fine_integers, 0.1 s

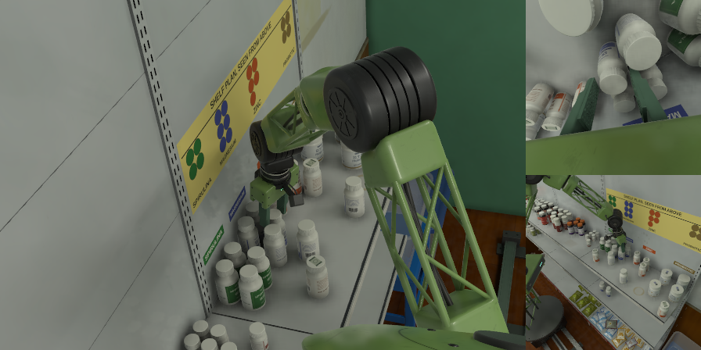R 845 75 85, 15 8 -98, -44 90 0, 48. Base. Camera -299 449 1145, 75 -24 -61, -38 -92 -11
84546,7545,8521,-6668,28963,595,4823,0,0,0

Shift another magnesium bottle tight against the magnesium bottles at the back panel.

84551,7544,8517,-6671,28965,594,3023,2,-1,1
